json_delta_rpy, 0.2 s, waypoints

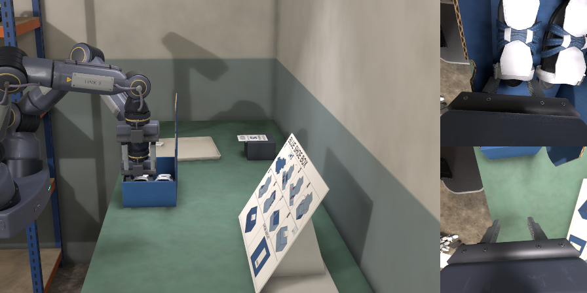R 514 -269 1000, 0 0 -100, 100 -1 0, 60. L 491 -32 816, 0 0 -100, 100 -1 0, 55. Base. Camera 641 -1709 1517, 6 95 -31, 100 -6 0

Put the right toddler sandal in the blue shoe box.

{"right": {"position": {"x": 0.0, "y": 0.1, "z": 0.2}}, "left": {"position": {"x": -0.1, "y": 0.1, "z": 2.4}, "rotation": {"roll": 0.0, "pitch": 0.2, "yaw": 0.1}, "grip": 0.52}}
